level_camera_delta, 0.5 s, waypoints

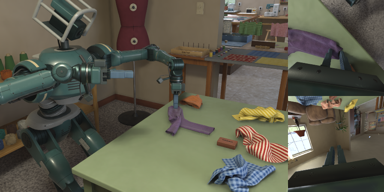R -52 250 867, 99 8 14, -15 10 98, 10. L 153 547 1308, -1 99 -13, 4 13 99, 25. Base. Camera 1362, -1 35 94, 100 2 0

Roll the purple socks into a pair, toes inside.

R500500500 L500503499500500500475 B500500500
